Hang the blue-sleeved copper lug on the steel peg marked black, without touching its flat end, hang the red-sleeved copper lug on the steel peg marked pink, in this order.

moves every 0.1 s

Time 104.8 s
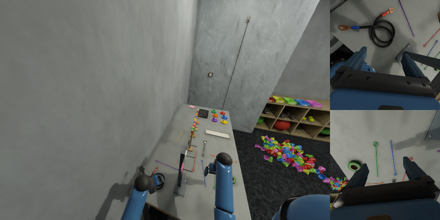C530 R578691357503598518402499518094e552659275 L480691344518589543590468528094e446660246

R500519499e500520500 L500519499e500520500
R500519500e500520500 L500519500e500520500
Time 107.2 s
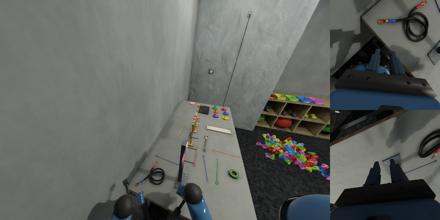C530 R522688329495593538414477546028e551662237 L458688324504588547595482526028e439663224

R448500494498507506500 L481501481502501504500
R448501498496507505500 L481500481501501503500
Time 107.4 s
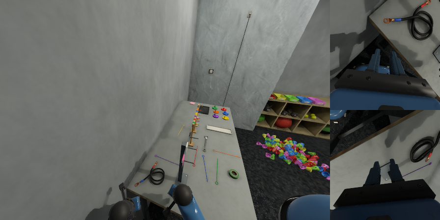C530 R507689327493593536419474552028e551663241 L453688319501588548596485525028e438663218

R448501502493507506500 L482500482501501503500
R449501509490507507500 L484500483501502502500
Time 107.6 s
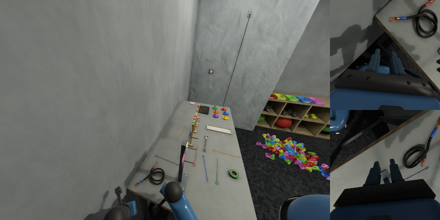C530 R496689328491595531423473558028e548663248 L449688315500587549596487523028e438662212

R450501515487507507500 L486500484502503501500
R454499521486507508500 L489500486502503501500
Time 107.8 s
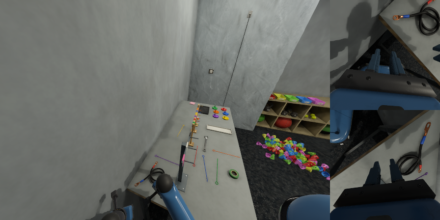C530 R485689332487597522428476565028e540663258 L446688311500586550597487521028e438661207

R459498524485506508500 L493500489502502501500
R464497526485506508500 L498499491502502501500
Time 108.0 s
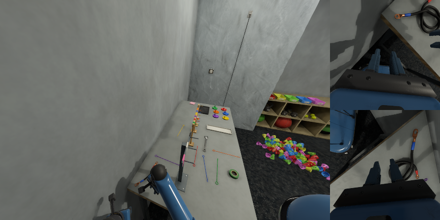C530 R476689337483598511433480571028e533661268 L445688309501586552597488519028e438660203

R467496526485506509500 L501498493502503501500
R471497525485505509500 L503498494502503500500
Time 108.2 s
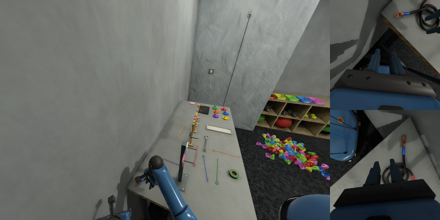C530 R469688343476597501437484576028e527658278 L445688308501585553598488517028e438659200

R474498525486505508500 L505498495502503500500
R478500524487505508500 L506498496502502500500
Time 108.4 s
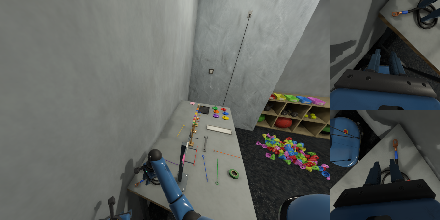C530 R465688347472596493440488579028e523654286 L446687307502584554598488515028e437659198

R483503522488504507500 L505498497502502499500
R489504519490503506500 L503499497501502499500
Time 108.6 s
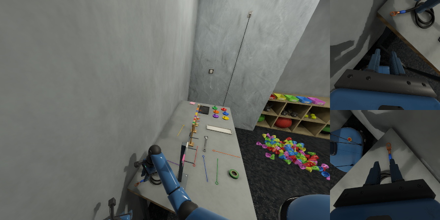C530 R461689352467593485443493582028e521650293 L447687306504583555598487513028e437658197

R492504516492503506500 L502499498501502500500
R496503509 L502499499501501500500
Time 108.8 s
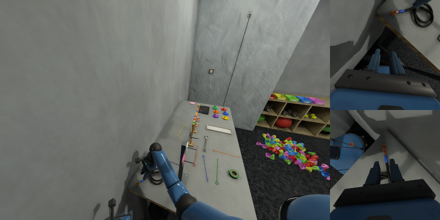C530 R459690356462590479446497584028e519647298 L448687305505583556598487511028e437658196

hold
R500499500500500500500
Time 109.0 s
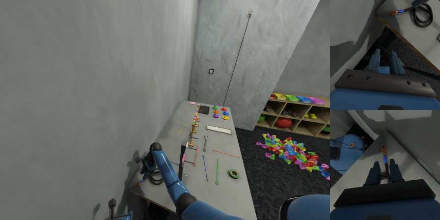C530 R459690356462590479446496584028e519646299 L448687305505583556598487511028e436658196

hold
hold
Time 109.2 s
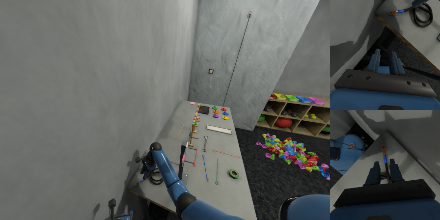C530 R459690356462590479446497584028e519646299 L448687306505583556598487511028e437658196

R494516496
R489529493
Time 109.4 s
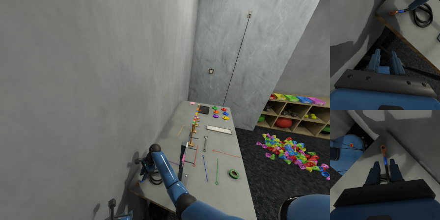C530 R457695355462590479446497584028e519646298 L448687305505583556598487511028e436658196

R490526494
R493516496
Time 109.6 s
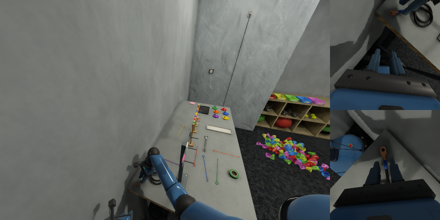C530 R455700354462590479446497584028e518646298 L448687305505583556598487511028e437658196

R495510497
R497507498
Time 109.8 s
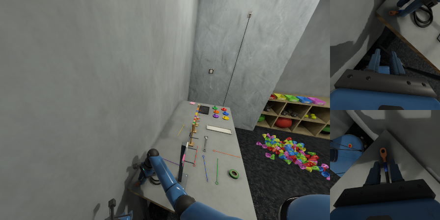C530 R454702353462590479446497584028e518647297 L448687305505583556598487511028e437658196

hold
hold
R500500500500500500472
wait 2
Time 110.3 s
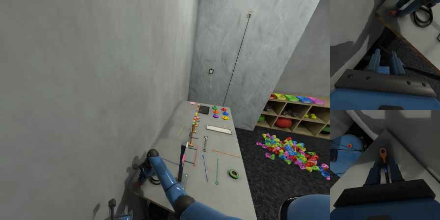C530 R454702353462590479446497584028e518646297 L448687305505583556598487511028e437658196

hold
hold
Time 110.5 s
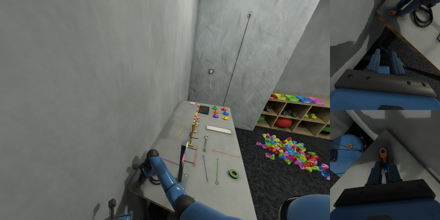C530 R454702353462590479446497584015e518646297 L448687305505583556598487511028e437658196

hold
hold
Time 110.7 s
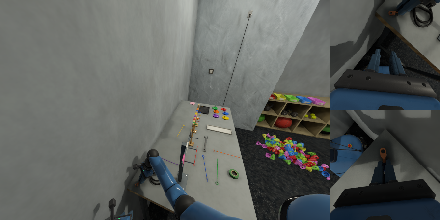C530 R454702353462590479446497584009e518646297 L448687305505583556598487511028e437658196

hold
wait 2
R502488497501501504500 L499493504501500501500
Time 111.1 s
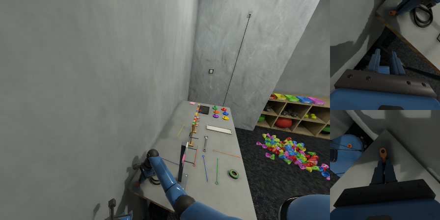C530 R454701353461590479446496584009e518646297 L448687306505583556598487511028e437658196

R503476494501502507500 L498487509502500501500
R501470490501503511500 L498484512502500501500
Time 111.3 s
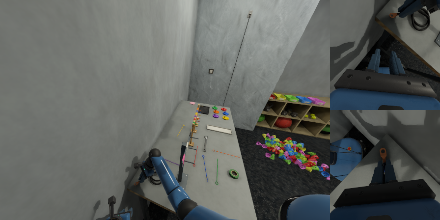C530 R454695352455587481448491585009e520649294 L447683308504582557599487511028e437659198

R498468488500505513500 L498484513502500501500
R496468484500506515500 L498481515503500502500
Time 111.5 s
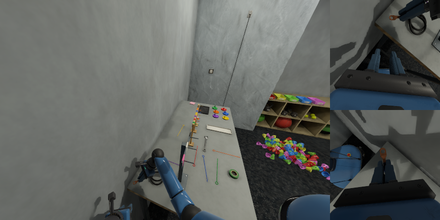C530 R454688349445582484453486587009e523652290 L447679311503581559599488511028e437660201

R495471480501506517500 L497478518503500502500
R499482476503507516500 L496472523504500502500
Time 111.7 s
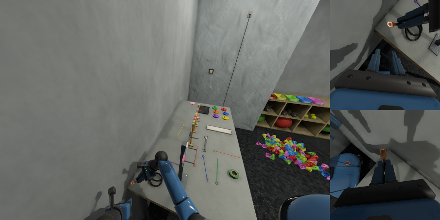C530 R453682344434575488459479589009e527656284 L446674316502579561599489511028e438661206

R505493474504509515500 L495468529504499503500
R514499476504510514500 L496469536504499504500
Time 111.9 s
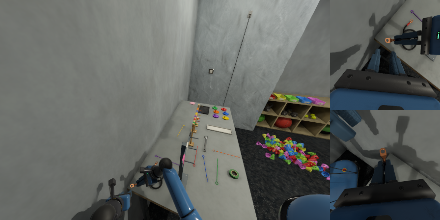C530 R454681340428569493466473590009e533660275 L445668321500578563599491511028e439663215

R521502481504509512500 L499475541504500504500
R523502487503507510500 L507489545502502503500
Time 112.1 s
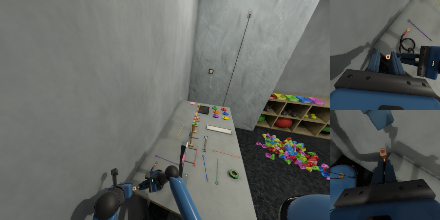C530 R460682334421561502477467592009e539662265 L445662333498576565599494510028e440664226

R523501492501505508500 L514503546499503502500
R520501496500503507500 L519513544497503501500
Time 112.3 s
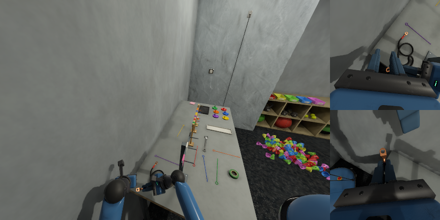C530 R465682333417556505482465592009e542663258 L449664343498577564600496508028e441663236

R518501498500502506500 L523518542497504501500
R516501498500502505500 L525522539496505501500
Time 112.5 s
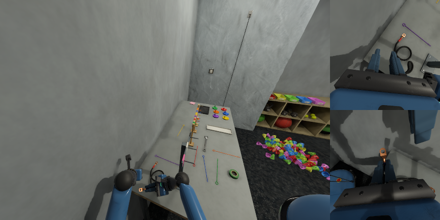C530 R469682333415552506485464592009e544663255 L454668352500579562600497505028e443662245

R515502497500503504500 L526525536496505501500
R514503498500503503500 L526527533496505502500
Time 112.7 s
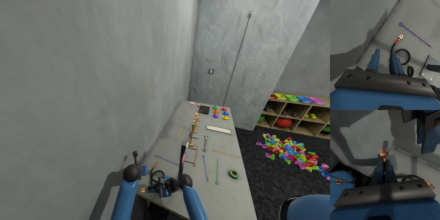C530 R472683332413549508488464593009e545663252 L460674360501581559600498501028e445660252

R513505498500502503500 L526529531496505502500
R512508498500502502500 L525528527497504501500
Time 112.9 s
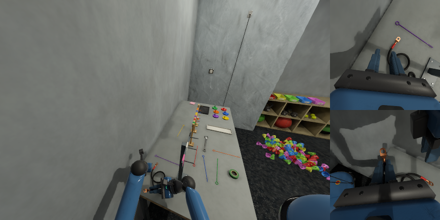C530 R475684332412547510490463593009e546663249 L465680367502583556600500498028e447658259

R511510498500502501500 L521526523498504501500
R510510499500501501500 L518523519498504501500
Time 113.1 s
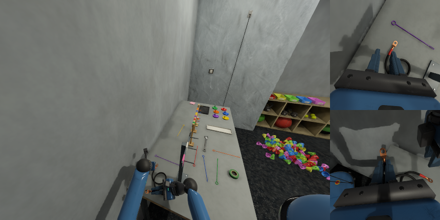C530 R477686331412547511492463593009e546663247 L470686372502584555600501495028e449656263

R508510499500501501500 L515520515499503501500
R505507499 L509512508
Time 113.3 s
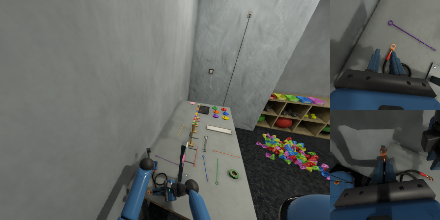C530 R478688331412546511492463593009e546663246 L472689375503584554600501493028e450654267

hold
L501500499
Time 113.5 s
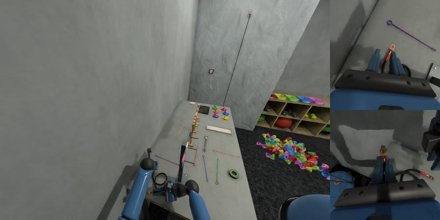C530 R479689331412546511493463593009e546663246 L473690375503584554600501493028e451654267

hold
L501502499
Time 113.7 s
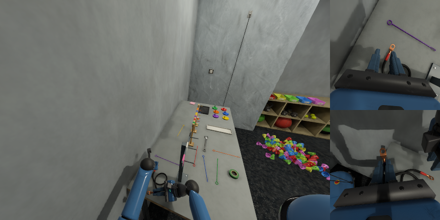C530 R479689331412546511493463593009e546663246 L473690375503584555600501493028e451654267

L504507496498501500500
L507513493497502500500
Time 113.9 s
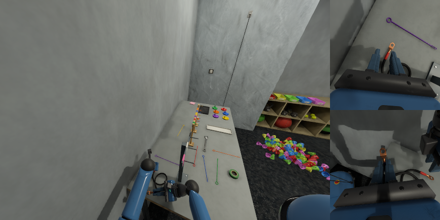C530 R479689331412546511493463593009e546663246 L474692374503585553600501492028e451654267

L507515494498503500500
L506516497499502500500
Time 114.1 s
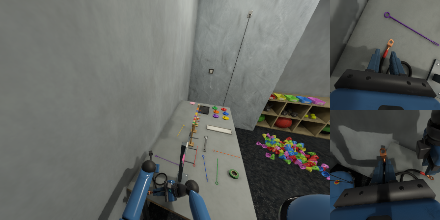C530 R479689331412546511493463593009e546663246 L476696373504585552599501490028e451654266

L504516503499501500500
L501515507
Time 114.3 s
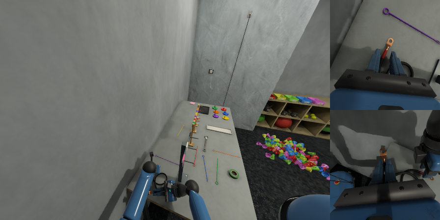C530 R479689331412546511493463593009e546663246 L476699374505586551599501489028e452654267

L500511507
L500507504
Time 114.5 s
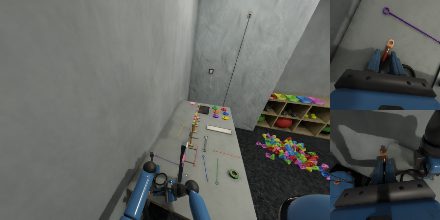C530 R479689331412546511493463593009e546663246 L476702375505586551599501489028e452653268

L500503502
hold
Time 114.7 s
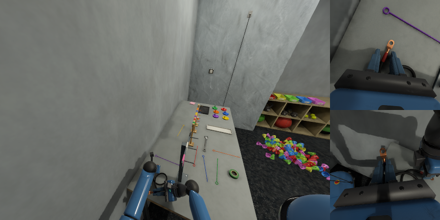C530 R479689331412546511493463593009e546663246 L476702376505586551599501489028e452653269

hold
L500501500500500500472
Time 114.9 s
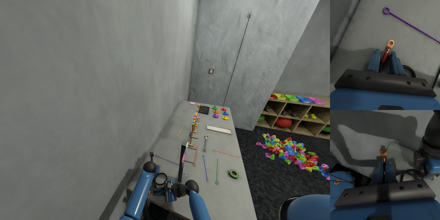C530 R479689331412546511493463593009e546663246 L476702376505586551599501489028e452653269

hold
hold
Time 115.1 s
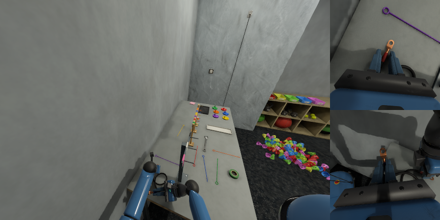C530 R479689331412546511493463593009e546663246 L477702376505586551599501489016e452653269

hold
hold
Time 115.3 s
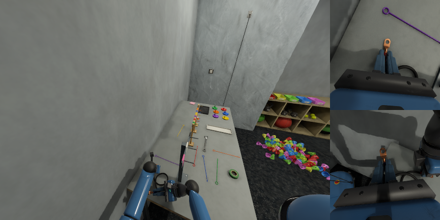C530 R479689331412546511493463593009e546663246 L476702376505586551599501489009e452653269

hold
hold
hold
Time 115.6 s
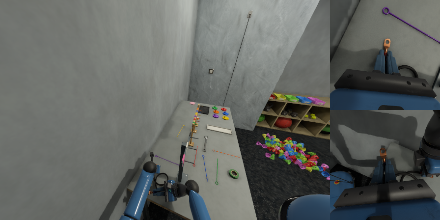C530 R479689331412546511493463593009e546663246 L477702376505586551599501489009e452653269

R508492499499501502500 L500491500502499501500
R517484498498502504500 L499481500504499501500
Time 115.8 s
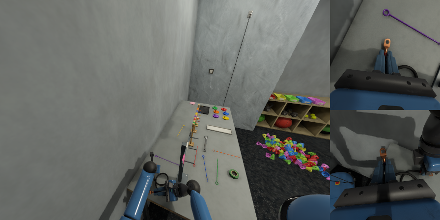C530 R480687331411545511494464593009e546663245 L476701375504585552599501490009e452653268

R525480497498503505500 L496472499506499501500
R529478497497504507500 L491468496509499502500
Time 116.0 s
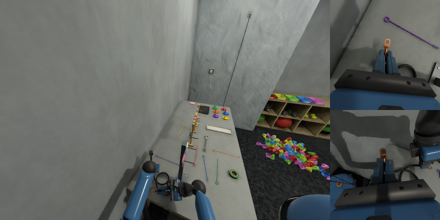C530 R486683330410542513497465594009e546663243 L476695375503583556599502490009e451654266

R532476499495505510500 L484466493513498503500
R535475501494505513500 L477467489515498504500
